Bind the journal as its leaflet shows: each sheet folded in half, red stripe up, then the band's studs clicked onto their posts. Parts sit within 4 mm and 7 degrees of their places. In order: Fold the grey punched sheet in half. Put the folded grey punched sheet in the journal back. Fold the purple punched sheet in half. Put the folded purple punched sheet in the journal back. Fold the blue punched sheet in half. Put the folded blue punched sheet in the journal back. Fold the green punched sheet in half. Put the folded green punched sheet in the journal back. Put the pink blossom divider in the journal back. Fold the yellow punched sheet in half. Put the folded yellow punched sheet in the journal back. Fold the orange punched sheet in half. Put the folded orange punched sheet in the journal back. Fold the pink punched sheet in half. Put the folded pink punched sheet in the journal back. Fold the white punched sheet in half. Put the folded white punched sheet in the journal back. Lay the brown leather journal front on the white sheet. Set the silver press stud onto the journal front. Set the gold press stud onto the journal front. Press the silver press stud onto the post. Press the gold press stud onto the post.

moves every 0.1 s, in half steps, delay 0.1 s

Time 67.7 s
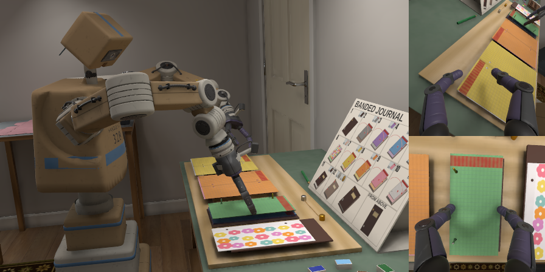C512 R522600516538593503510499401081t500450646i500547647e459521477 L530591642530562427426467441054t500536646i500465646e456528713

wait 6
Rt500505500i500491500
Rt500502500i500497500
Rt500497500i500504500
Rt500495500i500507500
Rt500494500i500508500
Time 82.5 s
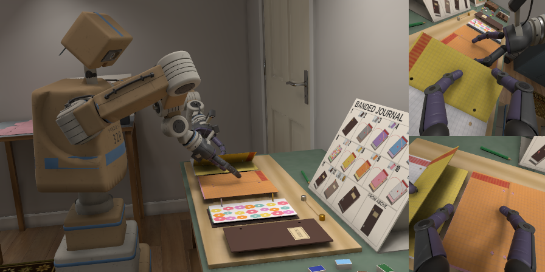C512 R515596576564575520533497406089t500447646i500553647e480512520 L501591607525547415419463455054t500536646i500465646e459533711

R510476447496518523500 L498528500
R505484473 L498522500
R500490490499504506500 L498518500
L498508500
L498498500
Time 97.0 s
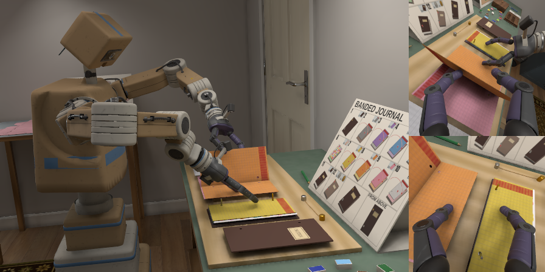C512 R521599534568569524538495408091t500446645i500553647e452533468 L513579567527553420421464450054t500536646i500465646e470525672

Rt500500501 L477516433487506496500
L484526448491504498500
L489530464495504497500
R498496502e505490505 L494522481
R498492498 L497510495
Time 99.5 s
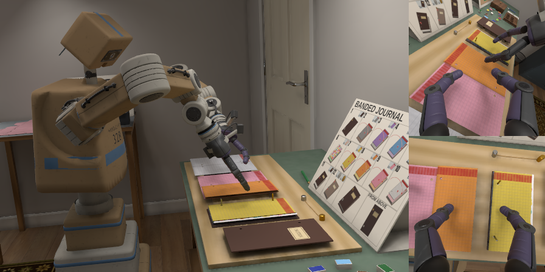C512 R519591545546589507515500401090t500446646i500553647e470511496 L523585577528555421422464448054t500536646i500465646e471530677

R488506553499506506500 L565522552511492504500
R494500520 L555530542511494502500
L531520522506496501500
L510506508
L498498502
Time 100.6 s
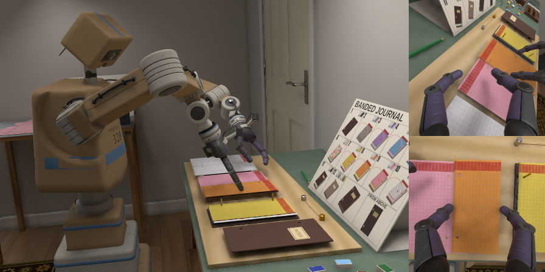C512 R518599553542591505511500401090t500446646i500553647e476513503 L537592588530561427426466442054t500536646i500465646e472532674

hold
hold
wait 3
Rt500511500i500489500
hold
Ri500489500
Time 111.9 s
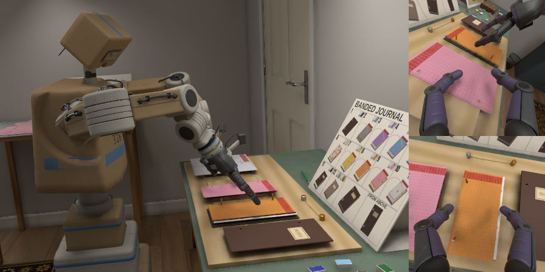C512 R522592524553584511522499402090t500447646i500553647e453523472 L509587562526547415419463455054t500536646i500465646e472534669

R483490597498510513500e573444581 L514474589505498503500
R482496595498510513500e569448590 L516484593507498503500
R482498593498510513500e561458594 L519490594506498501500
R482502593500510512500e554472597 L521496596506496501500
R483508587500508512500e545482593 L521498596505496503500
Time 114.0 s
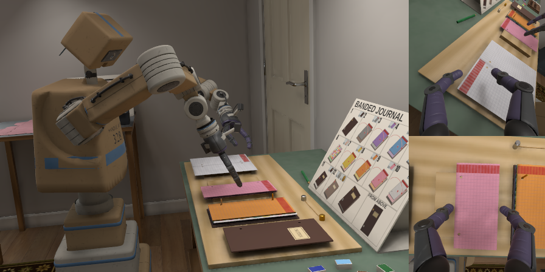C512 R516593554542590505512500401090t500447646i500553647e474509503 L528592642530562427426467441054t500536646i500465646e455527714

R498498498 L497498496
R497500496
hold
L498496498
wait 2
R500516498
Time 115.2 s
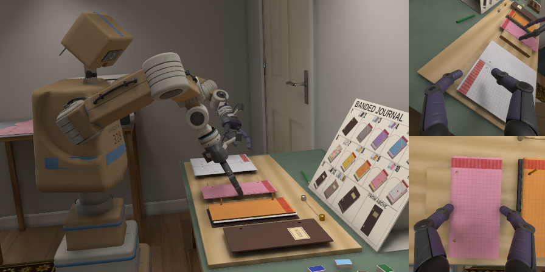C512 R517600553542590505512500401090t500447646i500553647e476514503 L528592642530562427426467441054t500536646i500465646e456527714

hold
Rt500506500i500495500
Rt500512500i500489500
Ri500489500
Rt500505500i500489500
Rt500499500i500495500
Rt500504500i500490500
Ri500489500
hold
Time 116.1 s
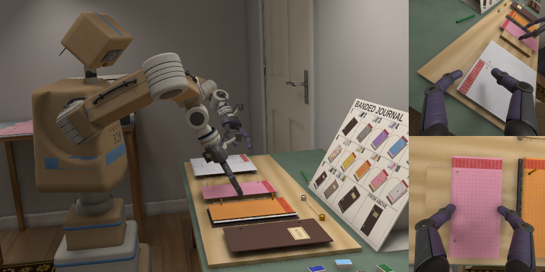C512 R517600553542590505512500401081t500450646i500548647e476514503 L528592642530562427426467441054t500536646i500465646e456527714

hold
R498494500
R498490500
R498482500
R498476498
R498466492
R500462482
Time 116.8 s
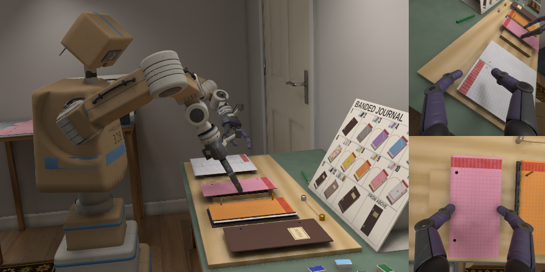C512 R517596553542590505512500401081t500450646i500547647e474511502 L528592642530562427426467441054t500536646i500465646e456527714

R506470450
R512482416500502502500
R514492397e456518423
R514500395
R512504398
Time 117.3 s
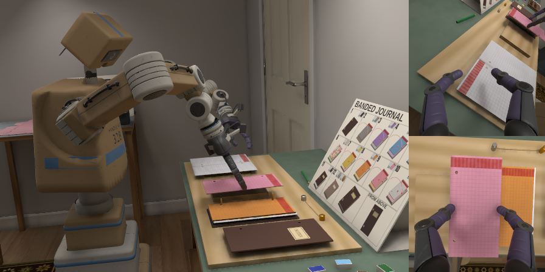C512 R520591531541591505511500401081t500449646i500547647e463514484 L528592642530562427426467441054t500536646i500465646e456527714

R510506406 L498498500
R509504433
R503504465
R500500488
hold
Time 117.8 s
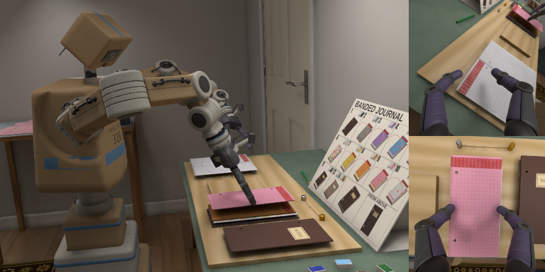C512 R522593516541591505511500401081t500449646i500547647e456520475 L528592642530562427426467441054t500536646i500465646e456527714

R498496500
hold
hold
R498500500498500498500
R500502500496500501500
R500504502
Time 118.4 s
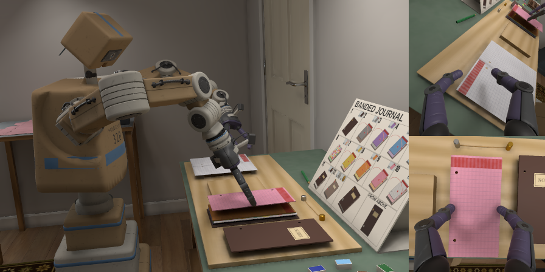C512 R523593516541591504511499401081t500449646i500547647e457520476 L528592642530562427426467441054t500536646i500465646e456527714

R498506502
R496510501
R496514501
R498516500
R498518500
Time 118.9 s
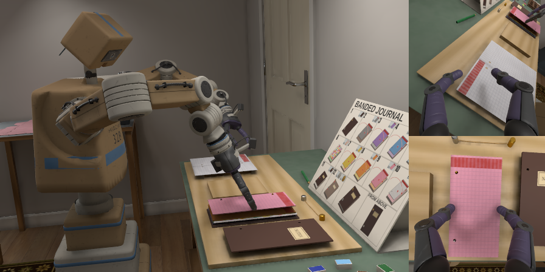C512 R523597516541591503511498401081t500449646i500547647e458521476 L528592642530562427426467441054t500536646i500465646e456527714

hold
R496500501
hold
R498498500
hold
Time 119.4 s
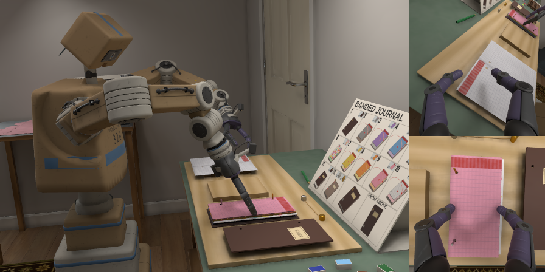C512 R522599516541591503511499401081t500449646i500547647e458522475 L528592642530562427426467441054t500536646i500465646e456527714

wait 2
Ri500492499 L496528501
Rt500502500i500498500 L495554503
R498496502t500498500i500504500 L495544503
R498494500t500497500i500506500 L496518501
R498488500i500506500
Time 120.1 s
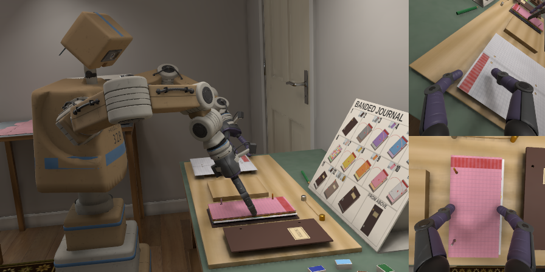C512 R523599516541591503511499401083t500449646i500548647e458522475 L528600642530562427426467441054t500536646i500465646e457532713

R497480507500500498500
R493466536501496494500
R487458568502492489500e513468524
R485466589502490487500
R483476597501488485500
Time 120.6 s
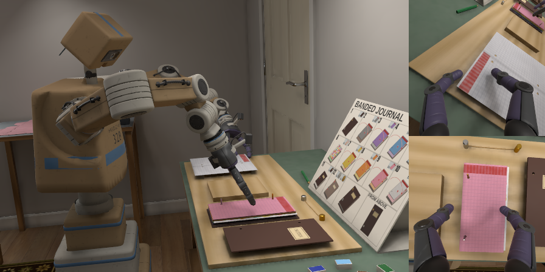C512 R521591529547588506516498401090t500447646i500553647e461516480 L528600642530562427426467441054t500536646i500465646e457532713

R483486599503488485500
R481490602503488485500
R481494602504488487500e544476577
R481498602504488487500e541476586
R481502602503488485500
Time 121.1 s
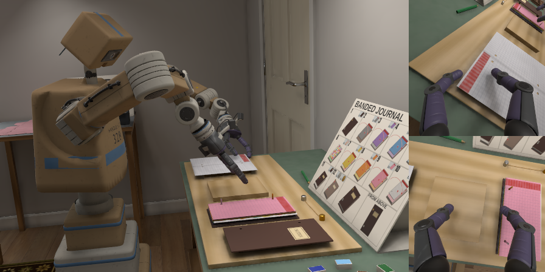C512 R517589556557581514526498404090t500447646i500553647e471509499 L528600642530562427426467441054t500536646i500465646e457532713

R483504601503488485500
R483508599503488485500
R483516597503490485500
R483530589503490485500
R485540578502488487500
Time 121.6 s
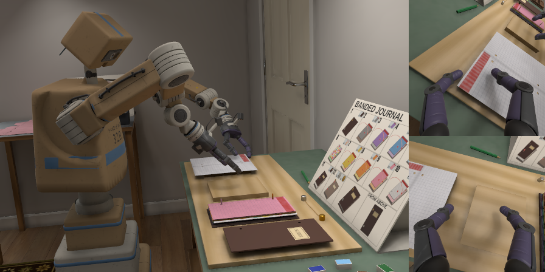C512 R513593581565573521534496406090t500447646i500553647e480510529 L528600642530562427426467441054t500536646i500465646e457532713

R490534543500492492500
R494522511
R497510496
hold
R499502496500500500500
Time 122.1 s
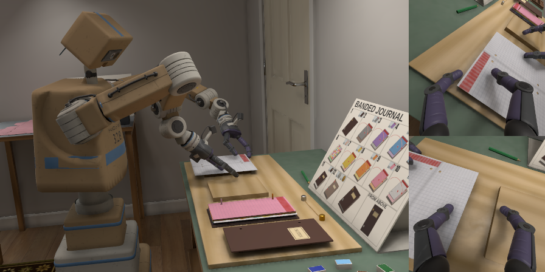C512 R512599589568569524538495408090t500446646i500553647e482515536 L528600642530562427426467441054t500536646i500465646e457532713

hold
hold
L492498500
L487500498
L489498498
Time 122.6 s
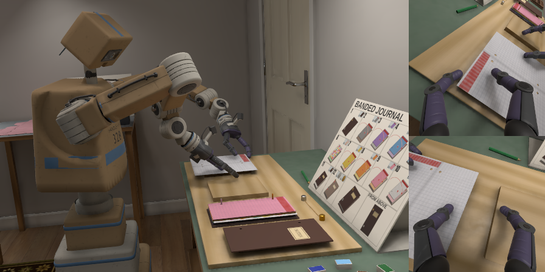C512 R512599589568569525538496408090t500446646i500553647e482515536 L527601642530562427426467441054t500536646i500464646e456532714

L494494499
L496490499
L498486498
L498482500
L497476507
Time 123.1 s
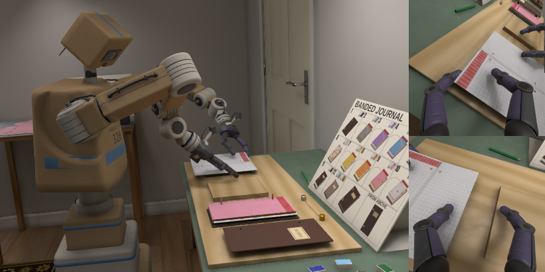C512 R512599589568569525538496408090t500446646i500553647e482515536 L526599642530562427426467441054t500536646i500464646e456530715

L493474516
L487474517
L480472494
L477470468
Rt500499501 L484480471
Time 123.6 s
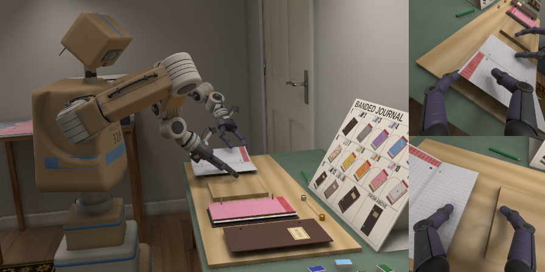C512 R512599589568569525538496408090t500447646i500553647e482515536 L523592643530561427426467441054t500536646i500464646e453526717

hold
hold
hold
R499502496 L468472482496502499500
L440450465493506497500
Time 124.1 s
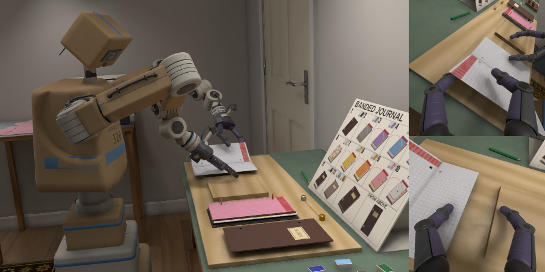C512 R512599589568569525539496408091t500446647i500553647e482515535 L518587638530560426426466443054t500536646i500464646e451525718

L431446448491506496500
L436456435491506496500
Rt500499500 L446470425489508498500e508490488
Re497494507 L455486419489508498500
Rt500500499 L468502421489508496500
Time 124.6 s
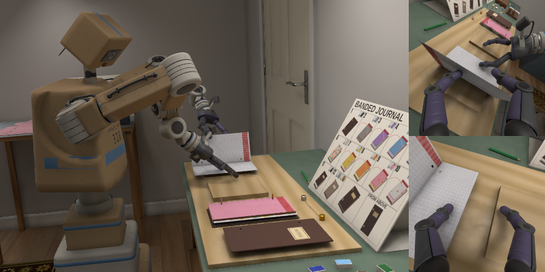C512 R512599589568569525538496408091t500445646i500553647e482515536 L503580619527552419421464450054t500536646i500464646e450521718

L478516429489508496500
L485526446491506498500
L488530460i500501501
R497496496 L493522477498500498500t500497500i500504500
R498492492 L496508491498500498500t500499500i500501500
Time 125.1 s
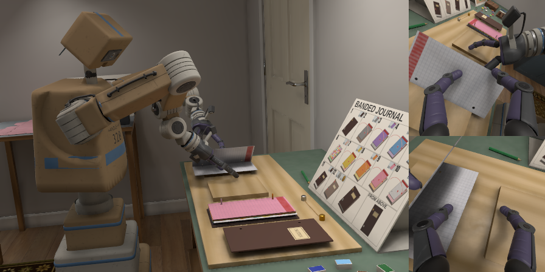C512 R512599589568569525538496408091t500446646i500553647e482514536 L501586608525548416419463455054t500536646i500465647e457528712

R501490475 L498508498
R503488455498502502500 L498512500t500501500i500499500
R506486436498508511500 L498522498
R510482425498514519500 L498528498
R511476431496518523500 L500530498
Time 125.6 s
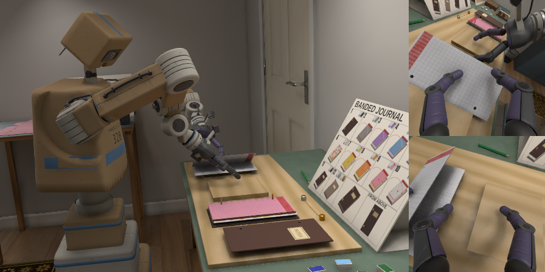C512 R514596576564574520534497406091t500446646i500553647e480512521 L500591608525547415419463455053t500536646i500465646e458532711

R510474447496518523500 L498530498
R505482473499512515500 L498524500
L498518500
hold
L496498501
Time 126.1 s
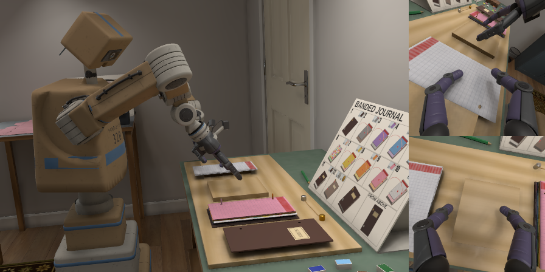C512 R515593569557581514525499403091t500446646i500553647e477509513 L501597608525547415419463455053t500536646i500465646e460536711

L496484503
R495496505 L498468509
R491490536499504506500 L500452533
R486486572498508511500 L505446556e463462540
R483488591498510511500 L518458570504498501500e465464531
